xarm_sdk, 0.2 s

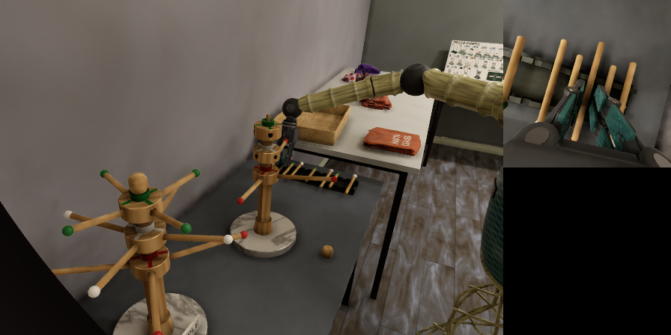R 907 -363 49, -2 31 -95, 100 6 0, 20. Camera 330 903 756, 44 -76 -47, -86 -51 2
arm.set_servo_cartesian([907.5, -363.0, 49.0, -180.0, -18.1, 93.5])
arm.set_gripper_position(155)

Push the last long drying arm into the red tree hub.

arm.set_servo_cartesian([907.8, -363.5, 37.2, -180.0, -18.1, 93.5])
